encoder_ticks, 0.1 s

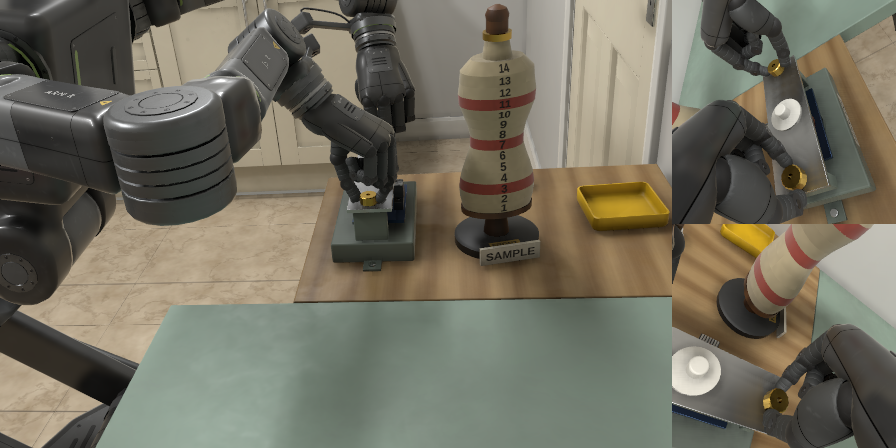R joints 99 33 -90 123 53 -96 97, 473 -86 97, 0 -1 -100, 99 -16 0, 9, tips 15 29 124, 15 62 125, 7 44 73, -10 40 65, -21 39 59. L joints 107 43 -100 105 107 -49 -22, 476 69 98, 0 0 -100, -19 98 0, 13, tips 15 -25 124, 15 -63 125, 6 -43 74, -9 -40 66, -21 -39 60. Torso joints 183. Base. Camera 560 -923 518, -14 87 -48, 99 10 -10
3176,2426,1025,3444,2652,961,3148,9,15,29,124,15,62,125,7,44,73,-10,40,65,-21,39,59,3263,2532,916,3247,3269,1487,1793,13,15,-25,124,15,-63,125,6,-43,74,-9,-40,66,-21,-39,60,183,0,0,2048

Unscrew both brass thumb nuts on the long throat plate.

3179,2506,1026,3466,2664,1135,2914,0,16,42,120,18,47,120,7,44,70,-10,40,62,-20,39,56,3330,2543,842,3342,3045,1550,2207,12,15,-26,124,15,-62,125,6,-43,74,-10,-40,66,-21,-39,60,182,0,0,2048
